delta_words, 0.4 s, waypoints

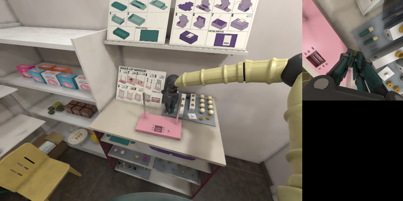R 131 579 606, 1 100 1, 91 -1 42, 14. Base. Camera 677, 0 63 78, 100 0 0

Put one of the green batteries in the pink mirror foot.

R left 31 down 3 near 34 ccw 26 close 5 B500500500
